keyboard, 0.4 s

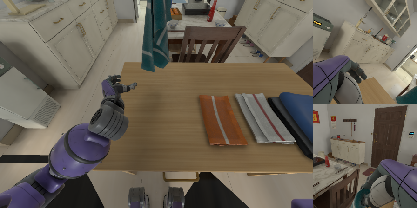R 20 -50 432, 2 82 57, 95 -19 25, 0, tips 10 40 125, 22 50 126, 5 54 126, -13 47 122. L -123 304 329, 42 38 82, 89 0 -45, 66, tips 15 -6 124, 21 -87 125, 4 -87 125, -13 -88 122. Base. Head 0 54. Camera 1213, 0 81 58, 100 0 0

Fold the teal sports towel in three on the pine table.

R> a7 f2 w3 i4 e7 j7 L> d6 f2 w5 q5 l1
